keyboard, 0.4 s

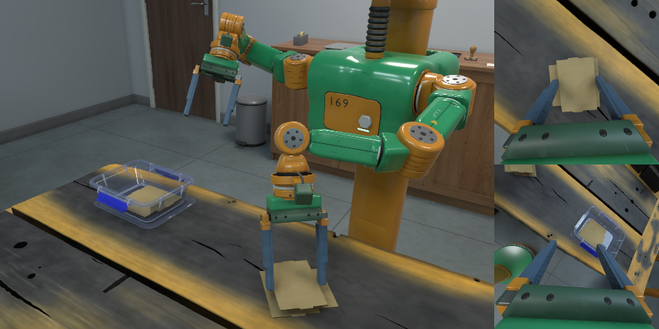R -91 290 892, -24 80 -55, -97 -22 10, 80. L 80 446 524, 4 94 -34, -99 -1 -16, 75. Camera 474, 0 42 91, 100 0 0

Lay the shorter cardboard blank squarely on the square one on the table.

L> a7 f6 s1 x6
